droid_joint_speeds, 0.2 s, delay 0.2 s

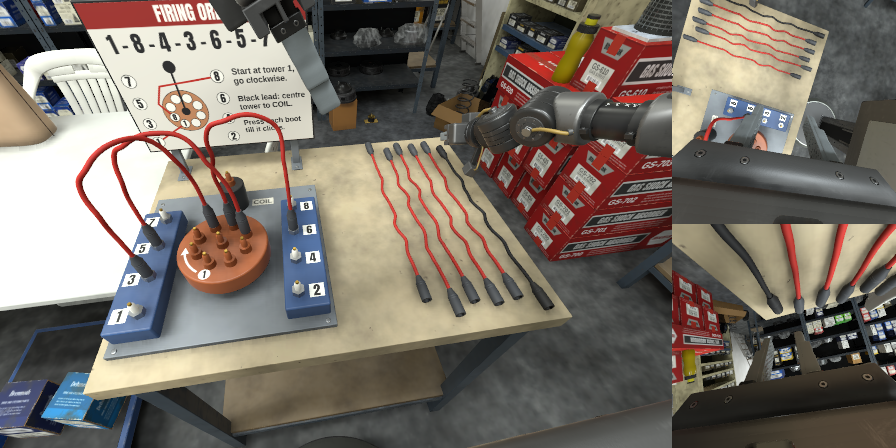R joints 100 48 -122 79 -20 -20 -59, 771 -444 79, 82 -3 -57, 6 100 3, 30. L joints 137 10 -92 93 -61 44 108, 433 -54 385, 2 -41 -91, -100 -6 0, 56. Torso joints 668. Base. Head -10 48. Camera 128 -16 513, 66 -12 -74, -18 -98 0

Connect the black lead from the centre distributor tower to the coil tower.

[-0.01, 0.00, -0.02, -0.03, 0.04, 0.01, -0.05, 0.73, 0.00, -0.02, -0.01, -0.02, 0.00, 0.01, 0.00, 0.49, -0.001, 0.000, 0.000, 0.00, 0.00, 0.00]
